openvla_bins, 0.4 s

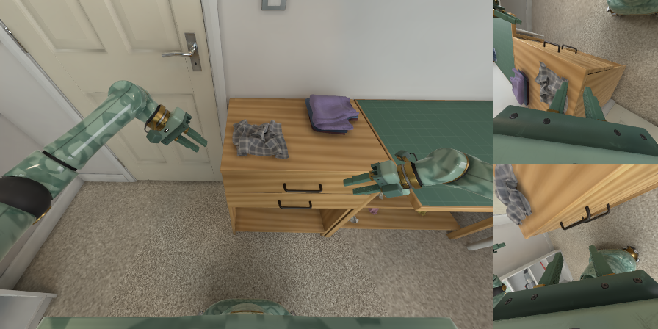R 325 69 563, -63 29 72, 74 52 43, 50. L -150 -61 577, 64 47 60, -76 39 51, 30. Base. Head 0 52. Camera 1325, 0 -62 -78

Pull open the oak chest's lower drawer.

92 147 163 137 139 185 116 128 128 128 128 128 128 70 128 128 128 128 128
